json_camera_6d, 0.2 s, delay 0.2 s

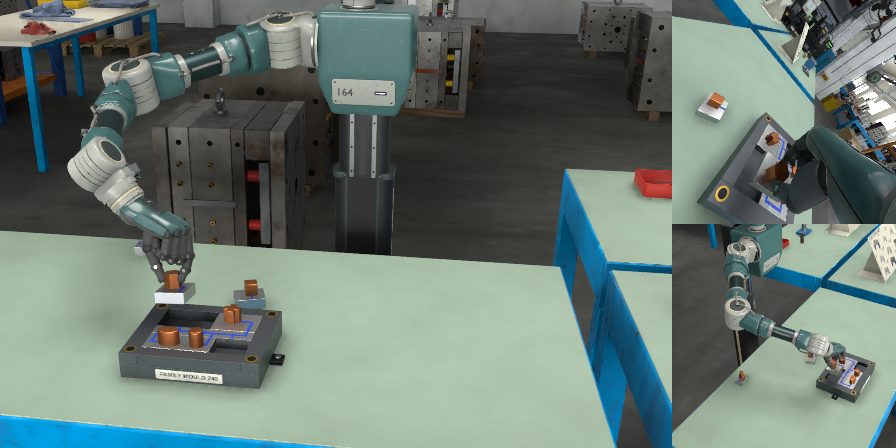R -280 87 1315, 5 98 19, 99 -2 -16, 9, tips 16 31 124, 15 64 125, 7 45 63, -10 42 56, -22 42 51. Base. Camera 698, 1 -93 -37
{"arm": {"position": [-0.280, 0.087, 1.315], "rotation": [0.152, -0.192, 0.970, 0.987, -0.025, -0.159], "gripper": 0.009, "thumb": [0.016, 0.031, 0.124], "index": [0.015, 0.064, 0.125], "middle": [0.007, 0.045, 0.063], "ring": [-0.010, 0.042, 0.056], "little": [-0.022, 0.042, 0.051]}, "base": [0.000, 0.000, 0.000]}

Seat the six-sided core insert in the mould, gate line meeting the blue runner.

{"arm": {"position": [-0.280, 0.105, 1.324], "rotation": [0.146, -0.198, 0.969, 0.988, -0.021, -0.153], "gripper": 0.000, "thumb": [0.020, 0.068, 0.105], "index": [0.023, 0.026, 0.104], "middle": [0.007, 0.045, 0.063], "ring": [-0.010, 0.042, 0.057], "little": [-0.022, 0.042, 0.051]}, "base": [0.000, 0.000, 0.000]}
